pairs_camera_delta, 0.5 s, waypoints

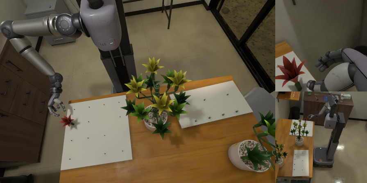R -444 120 798, 60 79 12, -76 61 -25, 29, tips 13 19 104, 20 60 105, 5 60 105, -9 34 55. Base. Camera 807, -9 -47 -88

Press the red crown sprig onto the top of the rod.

position x=+19 y=+24 z=+13 rotation rx=+0.4 ry=+0.5 rz=+1.8 thumb thumb_x=+0 thumb_y=+0 thumb_z=+0 middle middle_x=+0 middle_y=+0 middle_z=+0 ring ring_x=+0 ring_y=+0 ring_z=-1
